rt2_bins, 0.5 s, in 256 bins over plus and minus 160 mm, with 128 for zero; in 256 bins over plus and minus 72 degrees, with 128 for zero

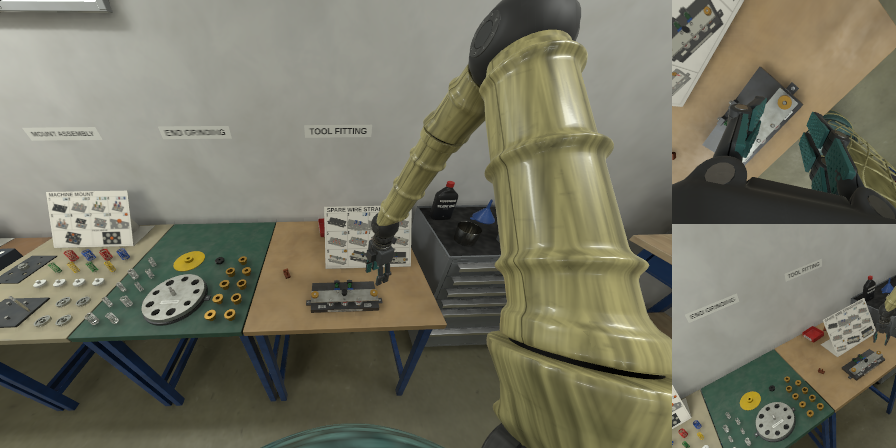R 642 -345 1053, 2 0 -100, -99 -16 -2, 56. Base. Head -17 36. Camera 134 -27 1698, 78 -24 -58, -29 -96 0

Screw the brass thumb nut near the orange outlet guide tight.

0 128 128 140 128 128 128 0 128 128 128 128 128
